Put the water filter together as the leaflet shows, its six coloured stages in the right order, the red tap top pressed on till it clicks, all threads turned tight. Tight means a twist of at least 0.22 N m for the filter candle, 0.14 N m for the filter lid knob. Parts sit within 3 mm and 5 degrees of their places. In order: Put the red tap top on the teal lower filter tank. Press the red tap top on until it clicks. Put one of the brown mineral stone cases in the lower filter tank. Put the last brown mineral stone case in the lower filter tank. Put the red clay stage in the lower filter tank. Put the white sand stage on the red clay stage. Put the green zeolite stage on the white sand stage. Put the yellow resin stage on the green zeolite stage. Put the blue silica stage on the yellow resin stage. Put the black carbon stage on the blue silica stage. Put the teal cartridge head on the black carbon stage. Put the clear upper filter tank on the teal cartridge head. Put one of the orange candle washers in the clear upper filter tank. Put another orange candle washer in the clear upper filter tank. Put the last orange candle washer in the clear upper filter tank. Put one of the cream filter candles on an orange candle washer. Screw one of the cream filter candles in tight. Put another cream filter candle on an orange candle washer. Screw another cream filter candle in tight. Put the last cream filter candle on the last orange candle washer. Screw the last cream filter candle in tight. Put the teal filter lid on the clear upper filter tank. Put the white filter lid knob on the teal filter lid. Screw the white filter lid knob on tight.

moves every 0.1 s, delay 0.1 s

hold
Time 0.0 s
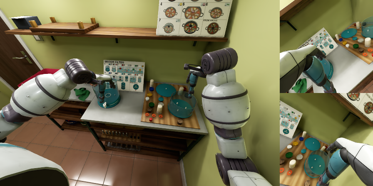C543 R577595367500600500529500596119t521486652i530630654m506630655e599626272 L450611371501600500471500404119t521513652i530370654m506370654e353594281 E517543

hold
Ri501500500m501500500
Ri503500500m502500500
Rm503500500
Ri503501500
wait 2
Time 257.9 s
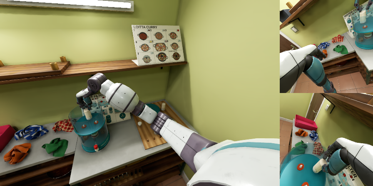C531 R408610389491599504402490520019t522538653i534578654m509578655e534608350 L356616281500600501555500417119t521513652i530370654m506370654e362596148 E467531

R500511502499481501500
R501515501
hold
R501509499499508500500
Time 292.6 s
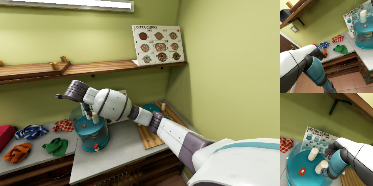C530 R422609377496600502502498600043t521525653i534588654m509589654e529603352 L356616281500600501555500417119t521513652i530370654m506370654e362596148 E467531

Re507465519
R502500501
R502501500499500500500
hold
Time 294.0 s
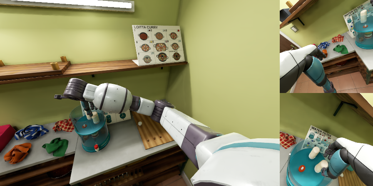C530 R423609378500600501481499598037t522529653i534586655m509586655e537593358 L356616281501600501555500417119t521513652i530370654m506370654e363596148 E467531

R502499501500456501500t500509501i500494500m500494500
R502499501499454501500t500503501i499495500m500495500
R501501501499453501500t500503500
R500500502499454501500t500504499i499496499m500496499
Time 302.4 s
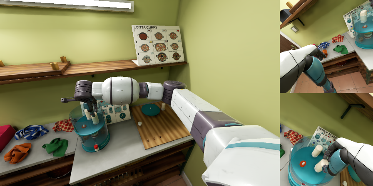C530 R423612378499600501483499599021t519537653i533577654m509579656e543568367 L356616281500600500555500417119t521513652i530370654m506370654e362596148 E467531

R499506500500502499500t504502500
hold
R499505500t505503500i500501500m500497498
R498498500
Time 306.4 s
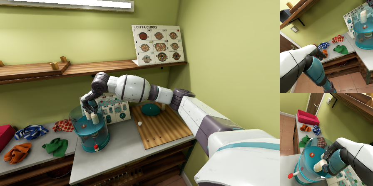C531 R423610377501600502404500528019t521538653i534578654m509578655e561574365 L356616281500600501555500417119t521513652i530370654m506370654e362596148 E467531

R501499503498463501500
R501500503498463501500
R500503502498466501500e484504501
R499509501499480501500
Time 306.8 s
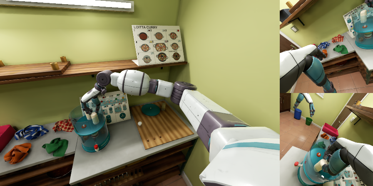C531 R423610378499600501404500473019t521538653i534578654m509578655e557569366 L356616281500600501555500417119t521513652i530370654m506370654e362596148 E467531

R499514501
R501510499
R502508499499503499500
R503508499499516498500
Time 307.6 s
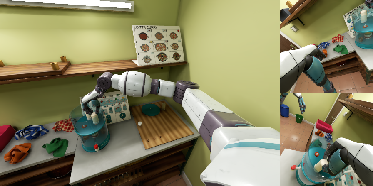C530 R423612379499600502401498517020t521538653i534578655m509579654e563566367 L355616281500600501555500417119t521513652i530370654m506370654e362597148 E467531

R502509498499536499500e498502500
R500506498500538499500e489503501
R499506498500541499500t502500500m500497499e480505501
R499506498500544499500i500500501m500496499e470507501
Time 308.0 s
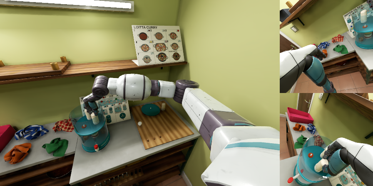C530 R423613378499600500426499567021t520537653i534578654m509580656e559567367 L356616281501600500555500417119t521513652i530370654m506370654e362597148 E467531

R498506499500549499500t503501500e458507500
R497506500500552498500e448508499
R497506500500536498500t503502500m500496499e460506498
R497506499501515499500m500496498
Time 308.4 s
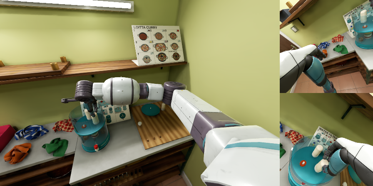C530 R423613378499600500482500598022t520535654i534577655m509579655e543570367 L356616281500600500555500417119t521513652i530370654m506370654e362597148 E467531

Rt503504499
R499505500500500499500t504505499
hold
Rt504505500m500495498
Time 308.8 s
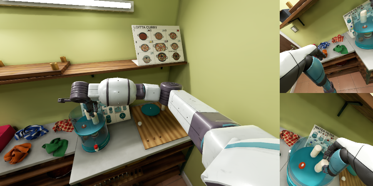C530 R423613378499600501484499599023t521536653i534578655m509579655e541570366 L355616281500600501555500417119t521513652i530370654m506370654e362596148 E467531

R498504500t504506500i499500500
R498498500t504506499
R498491500500498500500t504507499i499500499m500494497
R498491500500479501500
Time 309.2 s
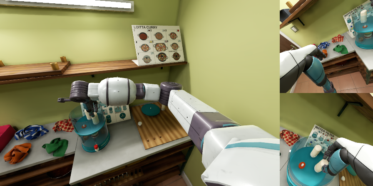C531 R423611377500600500483500599020t523538653i533578655m509578655e542569366 L356616281500600500555500417119t521513652i530370654m506370654e362596148 E467531

R500494500500457501500m500496498e542491502
R504499501500450500500t498498500i501500500m500503501e546492501
R504499501500452501500t497496500m500504502e539488500
R501501502499456502500e530488500
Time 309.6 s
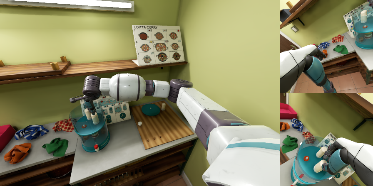C530 R423610377501600502425500566017t523540653i534578654m509577654e557565367 L355616281500600501555500417119t521513652i530370654m506370654e362596148 E467531

R499500502499460502500
R499501502499463501500
R500500501499464501500
R500500501499465501500
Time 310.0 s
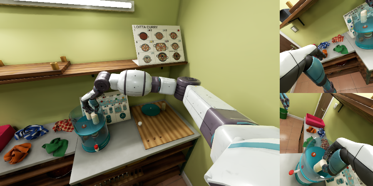C531 R424610378500600502401500514019t522538653i534578654m509578654e563563367 L356616281500600501555500417119t521513652i530370654m506370654e362596148 E467531

R500501502499465501500
R500502502499466500500
R499508501499477500500e486506500
R499515500
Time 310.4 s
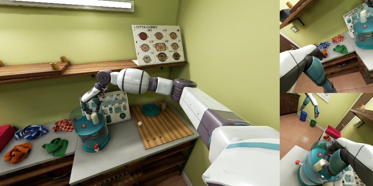C531 R423611378499600502405499469019t522538653i534578654m509578654e557566367 L356616281500600501555500417119t521513652i530370654m506370654e362596148 E467531

R500512500
R502508499499502499500
R503508499499514499500
R504508499499528499500i500500501
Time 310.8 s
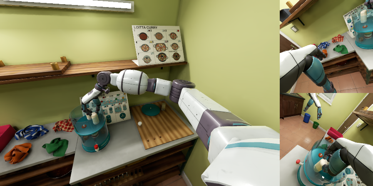C530 R423612379498600501403498476020t520538653i534578654m509578653e559566367 L356616281501600501555500417119t521513652i530370654m506370654e362596148 E467531

R505508499499535498500t501500501m500501502e517503498
R504508498499537499500e509523495
R502508497500538499500e500541491
R501508498500539499500e489551488
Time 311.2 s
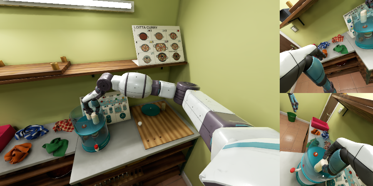C530 R423612378498600501404498529021t521537654i534578655m509580654e563574365 L356616281501600501555500417119t521513652i530370654m506370654e362597148 E467531

R501508498499542498500m500498501e479549487
R500506498499546498500t501501499i499500499m500497500e471532491
R499507499500550498500i499499499m500496499e463517495
R497506500500554498500m500495499e451512496
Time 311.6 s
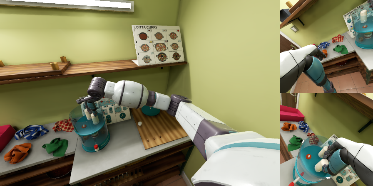C530 R423613378498600500443499582022t521537653i534578654m509580656e551588361 L355616281500600501555500417119t521513652i530370654m506370654e362597148 E467531

R497503500500549499500e450509495
R498495500501528499500t502503500m500496499
R498490500501500498500e493501499
R500492500501470499500t502503500m500495498
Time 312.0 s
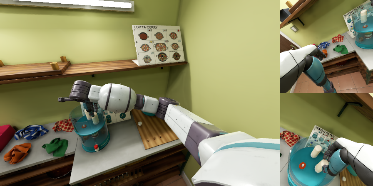C531 R423611377499600500480500598019t522538653i533578654m509577655e540590359 L356616281501600501555500417119t521513652i530370654m506370654e363596148 E467531

R503497500500452500500t500501500m500499499
R504499501500448501500t499499500m500502500
R502500502500451501500e536488503
R500501502499455501500e530473508
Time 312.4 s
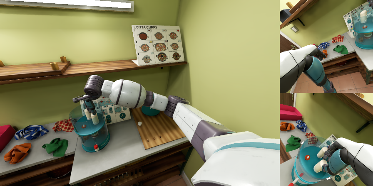C531 R423610377501600502419500559019t522538653i533578654m509577654e554587361 L355616281500600501555500417119t521513652i530370654m506370654e361596148 E467531

R499500502499459501500e524458511
R500500502499462501500e515461510
R502499502498463501500e504473506
R502501501498462501500
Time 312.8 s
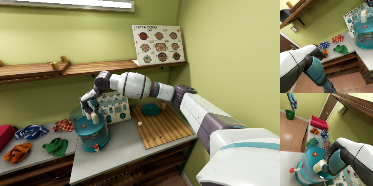C530 R423610378501600502400501504019t522538653i533578654m509578655e561572366 L356616281501600501555500417119t521513652i530370654m506370654e362596148 E467531

R500500502498463501500
R498509501498476500500e486504500
R498515501
R500512500500499500500
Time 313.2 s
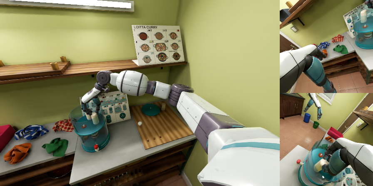C531 R423612378499600501405499468019t522538653i533577654m509577654e556573366 L356616281500600501555500417119t521513652i530370654m506370654e362596148 E467531

R502508499500502500500i501500501
R503508499499514499500i501501501
R504508499499529499500m501501501
R504508499499536499500
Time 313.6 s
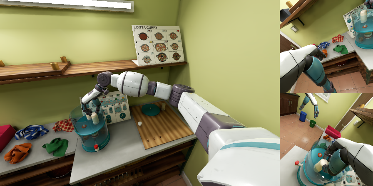C530 R423612379498600501401498489020t521538653i534578655m509578654e560572366 L356616281501600501555500417119t521513652i530370654m506370654e362597148 E467531

R504508498499537499500
R503508498499538499500m500500502
R502508498499538499500t501501500
R501508497499540498500m500498501
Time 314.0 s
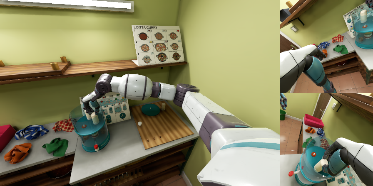C530 R423613378498600501410498543022t521537653i534579655m509581656e563573365 L356616281501600500555500417119t521513652i530370654m506370654e362597148 E467531

R500506498499543498500e477504501
R499506498500546498500i499499500m500496499e468504501
R498506499500551498500m500496499e455507500
R497506500500551499500t502502500m500495499e449509498
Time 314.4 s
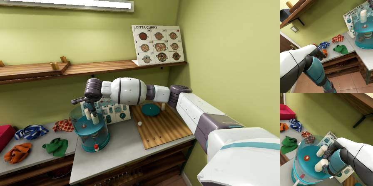C530 R423613378498600500458499591022t521537653i534578655m509580656e550575366 L355616281500600500555500417119t521513652i530370654m506370654e362597148 E467531

R497506500501532499500m500495498
R498505500501511498500
Ri500501500m500495498
hold
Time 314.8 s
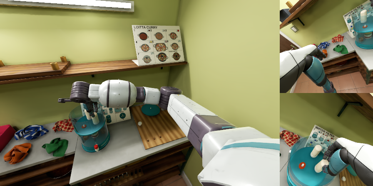C530 R423613377499600501484499599022t520536654i533577655m509579656e541576365 L356616281500600501555500417119t521513652i530370654m506370654e362596148 E467531

R499503500500501500500t504505499m500495497
R498497500i500501500m499494497
R499491500500495500500
R499491500500474500500t503505499
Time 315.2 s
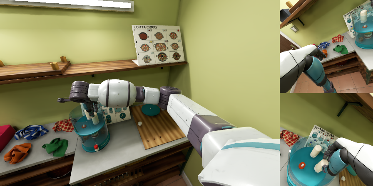C531 R423611377500600501481499598019t523538653i533578654m509577654e542575365 L356616280501600501555500417119t521513652i530370654m506370654e362596148 E467531

R501495500500454500500m500498499e543490502
R504499501500450501500t498499500m501503501e545491501
R503499502499454502500t498498500e538487501
R501501502499457501500m500503501
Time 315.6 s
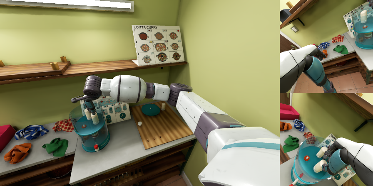C530 R423610377501600501423500564017t522540653i533578654m509576654e557570366 L355616281500600501555500417119t521513652i530370654m506370654e361596148 E467531

R499500502499460501500t499498500
R499501501499462501500e509497500
R500501502499463501500
R501500502498463501500
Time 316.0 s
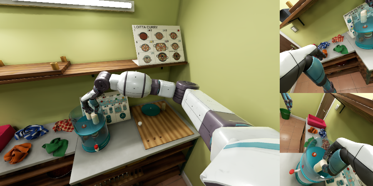C531 R423610378500600502401500510020t522538653i533578654m509578654e562568366 L356616281501600501555500417119t521513652i530370654m506370654e362596148 E467531

R501501502498463501500
R500504502499469501500
R499512500499483500500
R499515500
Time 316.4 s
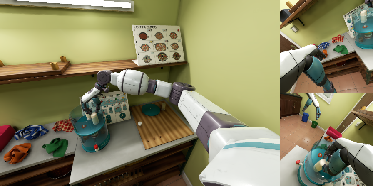C531 R423612378499600501405499468020t522538653i533578654m509578654e557571366 L356616281500600501555500417119t521513652i530370654m506370654e362596148 E467531

hold
R502507499500507499500
R503507499500521499500m501501502e515495500
R504507499499532499500e520496499
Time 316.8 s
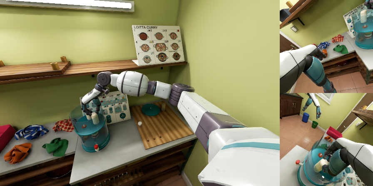C530 R423612378498600501402499481020t521537653i533578654m509578653e559571366 L356616281501600501555500417119t521513652i530370654m506370654e362596148 E467531

R504508499499537499500t501501501i500499501e514515495
R503508498499540499500m500500502e503539490
R502508498499541499500e492551487
R501508498499543498500e483541489
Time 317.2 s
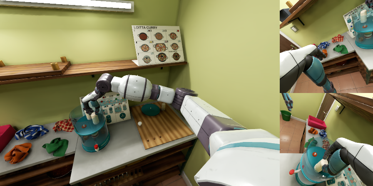C530 R423612378498600501407498537021t521538654i534578655m509580655e561583363 L356616281501600501555500417119t521513652i530370654m506370654e362597148 E467531

R501509498499546498500t500500499i500499499m500498501
R499506499500549498500t501501499m500496499
R498506500500553498500m500496499
R497504501500553498500m500495499
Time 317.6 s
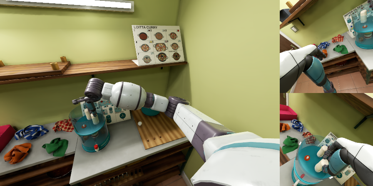C530 R423613378498600500455499590022t521536653i534577654m509580656e547591360 L356616281500600500555500417119t521513652i530370654m506370654e362596148 E467531

R498497500501535498500m500496499
R498491500501509499500i500501500m500496498e484500498
R500491500501478499500t502503500
R502495500500455500500t501501500
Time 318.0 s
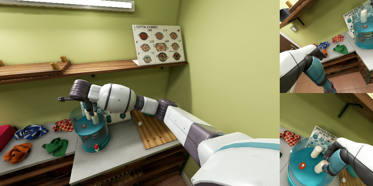C531 R423610377500600501469499595018t522538653i534577654m509576654e542592359 L356616281501600501555500417119t521513652i530370654m506370654e363596148 E467531

R504499501500449500500m500501500
R503499502500450501500t499499500m500502500
R501500502499453502500e530489503
R499501501499456502500e524473508
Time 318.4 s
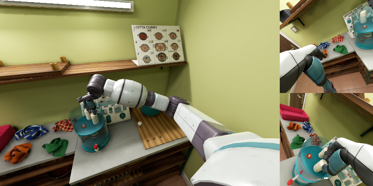C531 R423610378501600501413500549019t522538653i534578654m509577654e556588361 L355616281500600501555500417119t521513652i530370654m506370654e362596148 E467531

R500500501499457501500e518456513
R501499503499459501500e507461511
R501500503498462501500
R500502502498464501500
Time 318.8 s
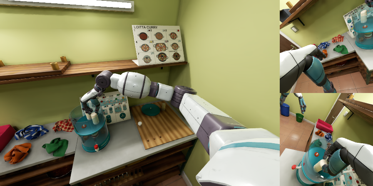C530 R423610378500600502401500489019t521538653i534578654m509578654e558574365 L356616281500600501555500417119t521513652i530370654m506370654e362596148 E467531

R499508502499476500500
R499514501499491500500
R501512500
R503508499499502499500m500501501
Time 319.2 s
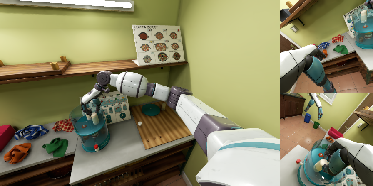C530 R423613379498600501405499468019t521538653i534577654m509577653e555577365 L356616281500600501555500417119t521513652i530370654m506370654e362596148 E467531

R503507499499515499500i500501501e512498500
R503507499500529499500m500501502e521492501
R504507499500536499500t501501500e522489501
R504507499499537499500m500501502e515493500
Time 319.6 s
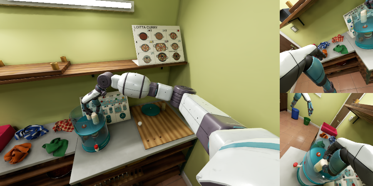C530 R423612378499600501400499503021t520537653i534579655m509578654e561573365 L356616281501600501555500417119t521513652i530370654m506370654e362597148 E467531

R503508498499538499500t502501500
R502508498499538499500i500499500m500500502
R501508498499540499500
R499506498500543499500m500498501
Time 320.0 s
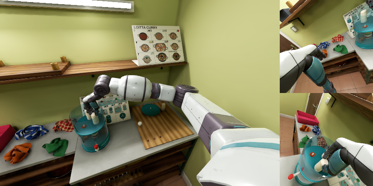C530 R423613378499600500417499556021t521538653i534579655m509580656e561574365 L356616281501600500555500417119t521513652i530370654m506370654e362597148 E467531

R499506498500546499500m500497500e468507501
R497506499500551499500m500497499e455507500
R496506500500551498500i499499499e448508497
R497505500500532498500t502502500m501497498
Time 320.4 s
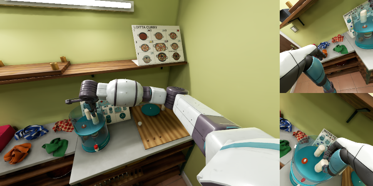C530 R423613378498600500475499597021t520536653i534577654m509579656e544577365 L356616281500600500555500417119t521513652i530370654m506370654e362596148 E467531

hold
R499505500t503503500
Rt503504500
R499503500t503504500i500500501m500496498
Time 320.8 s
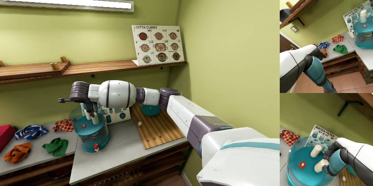C530 R422613378499600500484500599022t520536653i533578654m510580655e540577364 L355616281500600501555500417119t521513652i530370654m506370654e362597148 E467531

R498496500t503504500i500500501
R499490501500495500500t503504500m499495498
R499491501500474500500t503505499
R501496500500455500500t500501500m499499500e543490503
